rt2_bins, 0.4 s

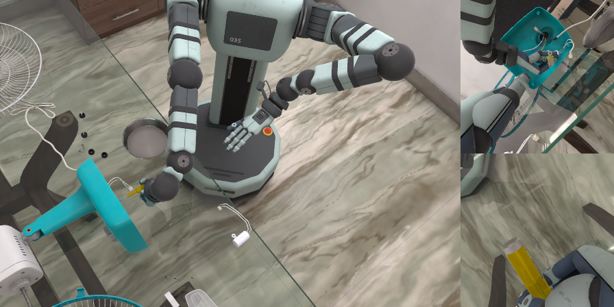R 564 -232 59, -53 -72 -45, 30 33 -89, 0, tips 15 35 103, 14 42 104, 5 38 51, -9 36 47. L 387 36 101, 23 -18 -96, -74 60 -29, 25, tips 47 -87 62, 23 -122 80, 4 -126 89, -15 -121 82. Camera 1059 -27 1133, -51 3 -86, -13 99 11

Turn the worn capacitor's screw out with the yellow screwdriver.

0 128 127 128 126 130 128 255 128 128 128 128 128 128 128 128 128 128 128 128 128 128 128 128 128 128 177 128 128 128 128 128 128 128 128 128 128 128 128
